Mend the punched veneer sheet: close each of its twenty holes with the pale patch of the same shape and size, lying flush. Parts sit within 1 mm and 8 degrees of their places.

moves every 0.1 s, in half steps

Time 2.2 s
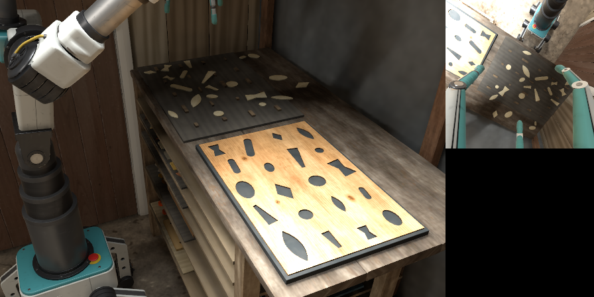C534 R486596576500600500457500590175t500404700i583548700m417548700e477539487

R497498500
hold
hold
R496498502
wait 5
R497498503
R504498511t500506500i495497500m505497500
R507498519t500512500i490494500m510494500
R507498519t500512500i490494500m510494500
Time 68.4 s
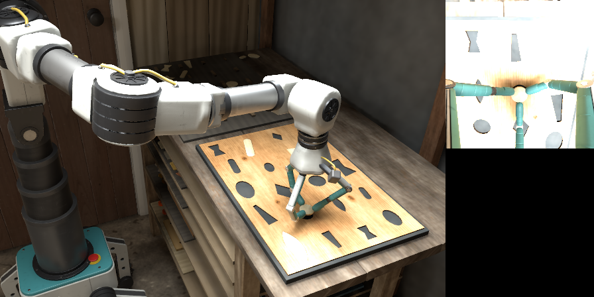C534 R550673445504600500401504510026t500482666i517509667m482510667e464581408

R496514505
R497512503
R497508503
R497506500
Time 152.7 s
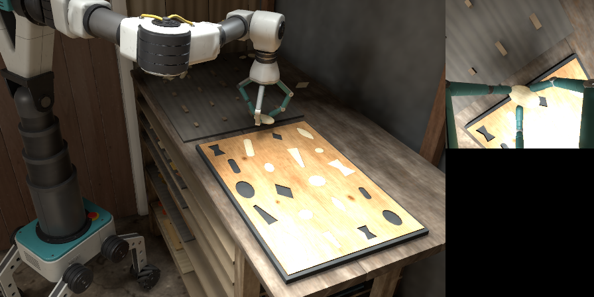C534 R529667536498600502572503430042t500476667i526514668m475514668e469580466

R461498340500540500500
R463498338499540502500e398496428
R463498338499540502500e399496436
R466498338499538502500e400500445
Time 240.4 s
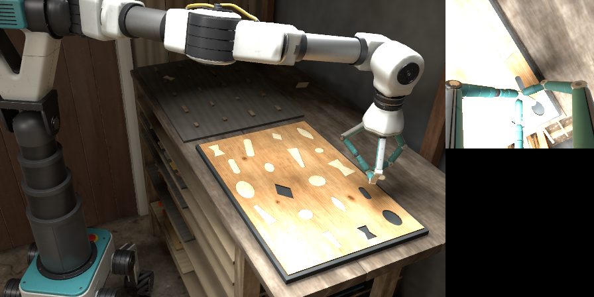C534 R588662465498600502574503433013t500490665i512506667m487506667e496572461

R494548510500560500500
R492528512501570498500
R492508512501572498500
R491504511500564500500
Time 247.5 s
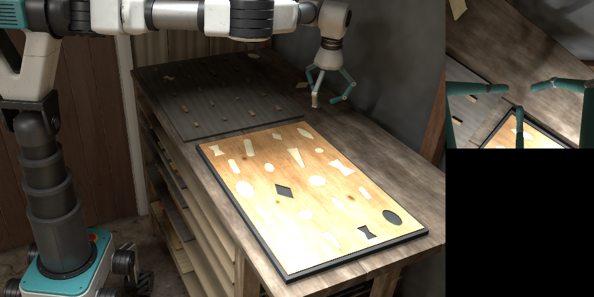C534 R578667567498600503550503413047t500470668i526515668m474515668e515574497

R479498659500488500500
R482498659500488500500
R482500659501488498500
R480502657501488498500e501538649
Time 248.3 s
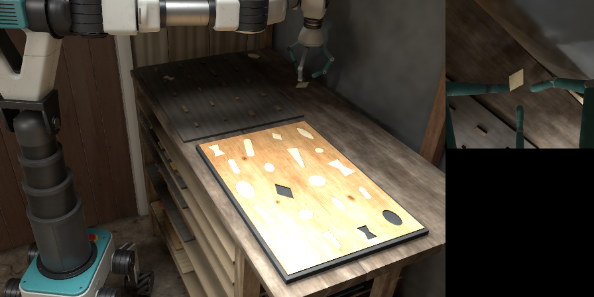C534 R573671618497600502559504419047t500470668i526515668m474515668e516585542

R492530543
R494528516
R496518505
R496508499
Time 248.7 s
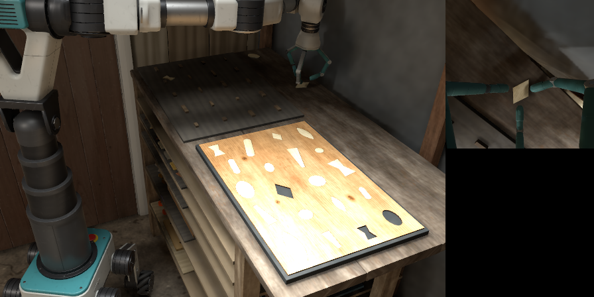C534 R572676622498600503559504420047t500470668i526515668m474515668e514588550

hold
hold
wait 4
R497504492
R498514487
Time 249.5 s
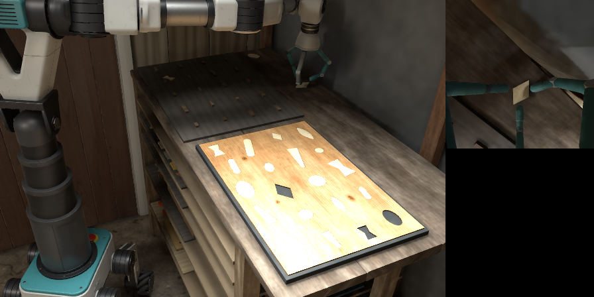C534 R572677622498600503559504420047t500470668i526515668m474515668e514588550

R498520487
R495520493
R494514498
R494510498
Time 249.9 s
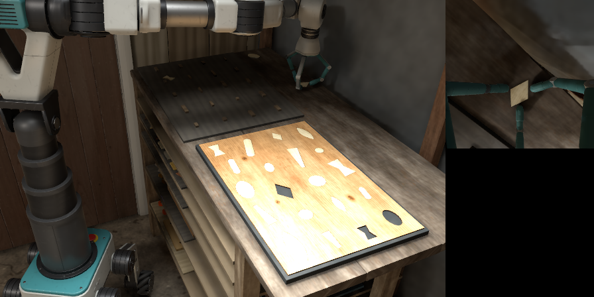C534 R572681621498600503559504420047t500470668i526515668m474515668e514589549

hold
hold
hold
Rt500505500i496498501m504498501
hold
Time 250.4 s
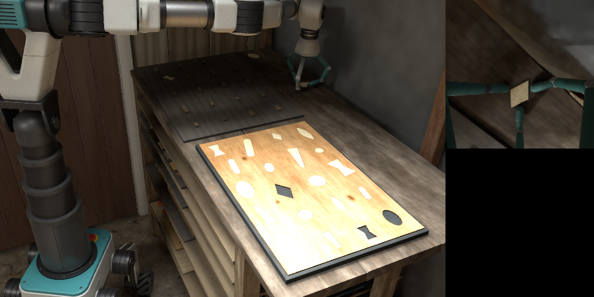C534 R572681621498600503559504420045t500472668i525514667m475514667e514589549

Rt500505500i496498501
Rt500505500i496498500m504498500
Rt500505500i496498500m504497500
Rt500501500i499499500m501499500
Rt500502498i496497498m504497498
Rt500503497i494497497m505497497
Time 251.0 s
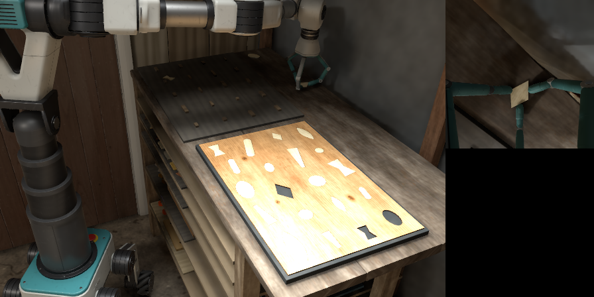C534 R573681621498600503559504420035t500478667i521512667m479512667e514589549

hold
Rt500503499m505497498
R496498499498500499500t500504499i495496498m505496498
hold
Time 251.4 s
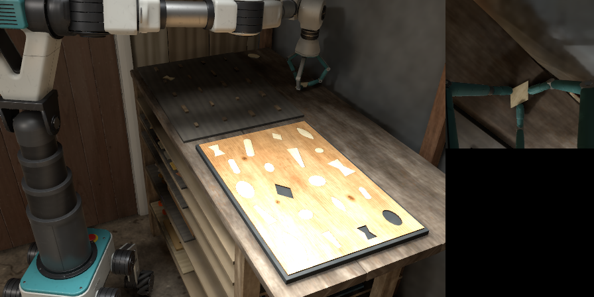C534 R573681621498600503559503420034t500478666i520513667m480513667e514589549

Rt500505498i494495497m506495497
hold
R497494497t500504499i495495498
R497482497m505496498
R495464493i496496498m504496498
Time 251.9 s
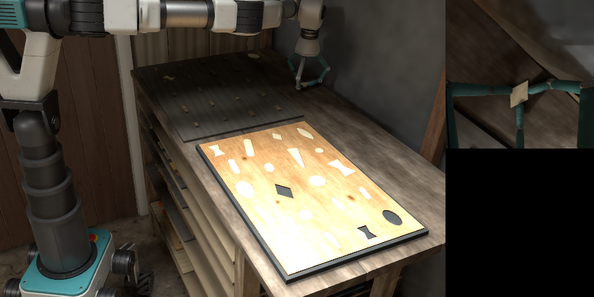C534 R573681621498600502559503420033t500477667i520512667m481512666e514589550

R493444483t500504498i497497498
R490430454500502500500m502497499
R485428416500506500500i498497499
R480438377500508500500
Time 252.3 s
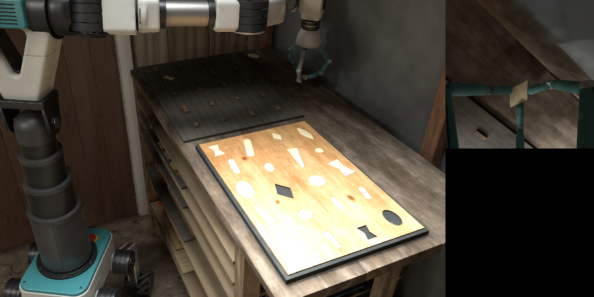C534 R572671615499600502559503419033t500477667i519512666m481512666e517585539

R475454354500510500500i499497499m501497499
R475472346502510501500
R473484345500512503500
R474492343500512503500e482468365
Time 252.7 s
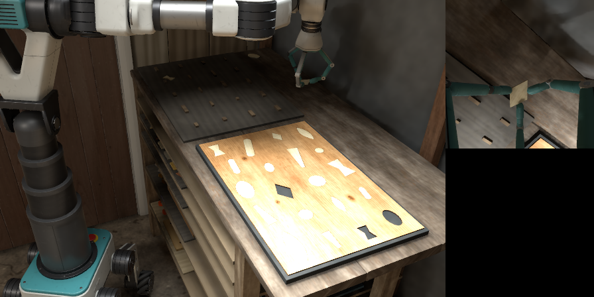C534 R568665590499600503554503416033t500477667i519512667m481512666e518578510

R474494343499512502500e471468369
R474496343499510502500e462474372
R474496343499510502500
R473496345500510503500
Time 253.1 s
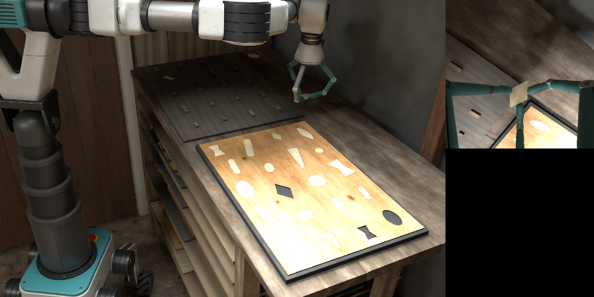C534 R564665563500600503548503412033t500477667i519512667m481512666e511572487

R473496345500512503500i500496500m500497500
R474496343499512502500e437476395
R474496343500510500500e436480405
R474496343500510500500e431486409
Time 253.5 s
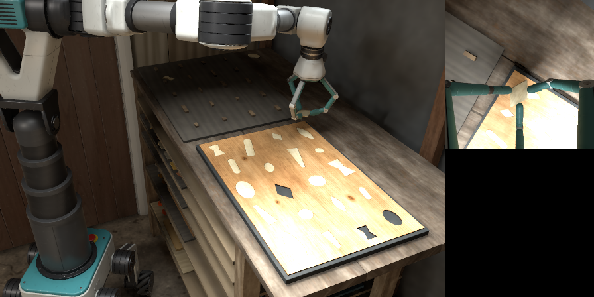C534 R560664536499600503542503409034t500477667i521511667m480511667e500567467

R476496344499510502500e430484419
R477498356499510502500e434490430
R478500373499508502500e442494442
R483500398
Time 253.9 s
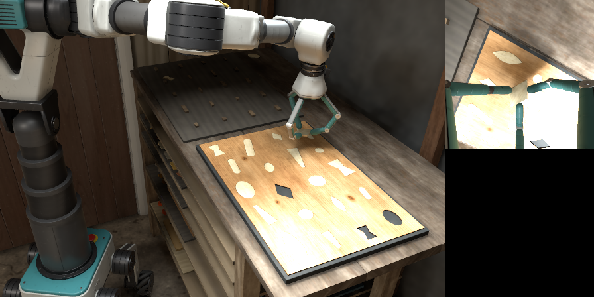C534 R556664511499600503537503407034t500477667i521511667m480511667e487564453

R488498426
R492500451
R494500471
R496500483
